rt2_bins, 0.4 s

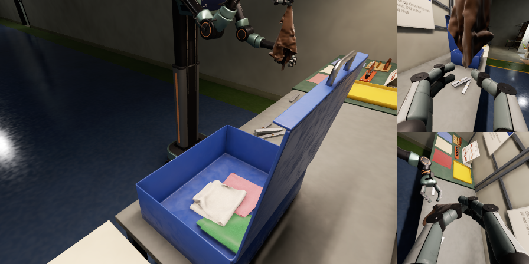R 616 -82 1394, 40 73 -56, 82 0 57, 0, tips 0 1 144, 12 0 146, -12 7 146. L 609 39 1102, 37 -93 -5, -93 -37 0, 29, tips 0 24 145, 12 -23 147, -12 -23 146. Base. Camera 1109 -1222 1458, -56 63 -54, 74 67 0

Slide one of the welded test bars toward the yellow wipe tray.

0 128 128 128 128 128 128 255 128 128 128 128 128 128 128 128 128 126 108 127 128 128 128 159 128 135 128 128 121 127 128 121 128 128 128 128
